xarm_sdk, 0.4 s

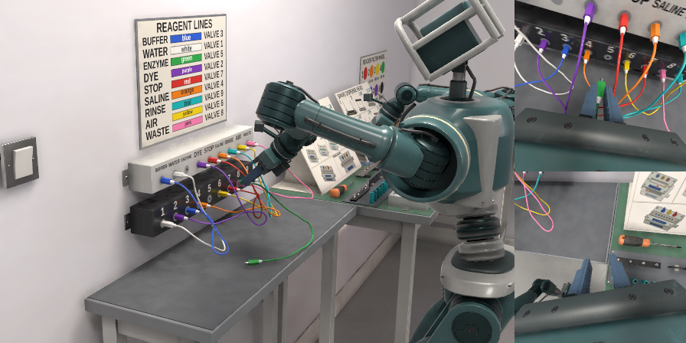R 367 -396 1042, 53 19 -83, 34 -94 0, 31. L 526 78 1035, 72 0 -70, 1 -100 0, 12. Base. Camera -234 1564 1516, 43 -86 -26, -90 -45 1
right.set_servo_cartesian([366.9, -395.7, 1041.9, 179.9, -34.4, 19.7])
right.set_gripper_position(236)
left.set_servo_cartesian([525.7, 77.7, 1035.0, 179.6, -45.9, 0.7])
left.set_gripper_position(91)
base.move(0.0, 0.0, 0.0)

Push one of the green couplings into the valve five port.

right.set_servo_cartesian([366.9, -395.8, 1041.9, 179.9, -34.4, 19.7])
left.set_servo_cartesian([575.3, 70.9, 979.5, 179.4, -46.4, 1.0])
left.set_gripper_position(0)
base.move(0.1, 0.0, 0.0)
